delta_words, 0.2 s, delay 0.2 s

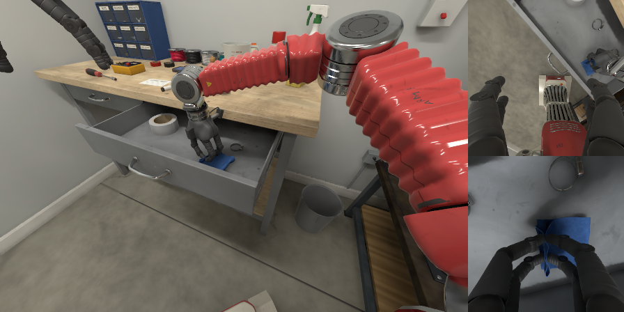R -84 358 413, 8 100 4, 79 -4 -62, 0, tips 18 -8 144, 18 7 143, -18 7 143, -18 -9 144. L -306 59 306, 0 100 0, 93 0 36, 126, tips 18 74 147, 18 -74 147, -18 -74 147, -18 74 147. Camera 1131, 0 66 75, 100 0 0

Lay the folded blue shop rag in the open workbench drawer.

R left 1 up 10 near 3 tipnear 2 ccw 1 tipleft 1t500523486i500467478m500467478r500534478 L right 0 tipaway 0
